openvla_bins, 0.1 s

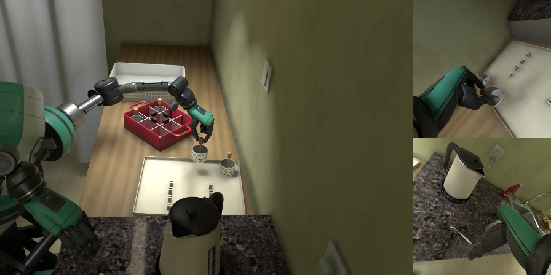R -291 218 792, -9 82 56, 95 23 -19, 96, tips 15 -12 123, 21 106 124, 4 106 125, -13 107 122, -28 104 102. L -20 6 1407, -7 82 57, -96 -22 19, 4, tips 15 -33 124, 16 -60 125, 6 -44 68, -10 -40 60, -21 -40 55. Base. Camera 960, 8 -82 -56

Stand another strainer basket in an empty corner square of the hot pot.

128 128 128 128 128 128 255 128 128 128 128 128 128 128 128 128 128 128 128 128 128 128 125 112 134 128 128 128 0 128 128 128 128 128 128 128 128 128 128 128 128 128 128 128 128 128 128
